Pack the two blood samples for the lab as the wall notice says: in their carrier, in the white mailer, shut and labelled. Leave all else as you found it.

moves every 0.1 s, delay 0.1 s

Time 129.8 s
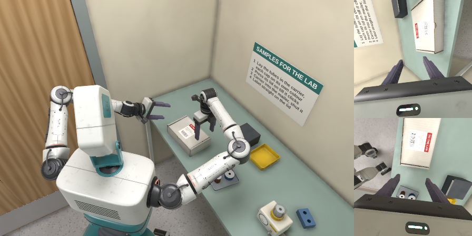C546 R534755467500600500582500558089e557698397 L482751508569554548456584469070e370682460

hold
hold
hold
hold
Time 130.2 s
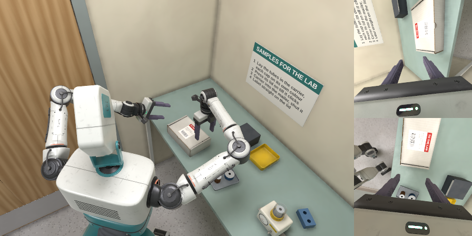C546 R534755467500600500582500558089e557698397 L482751508569554548456584469070e370682460

hold
hold
hold
hold
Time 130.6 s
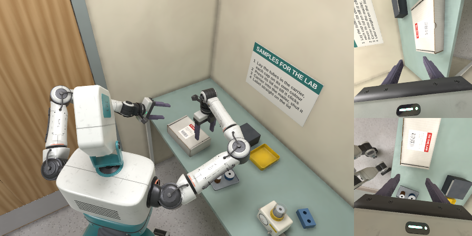C546 R534755467500600500582500558089e557698397 L482751508569554548456584469070e370682460

done
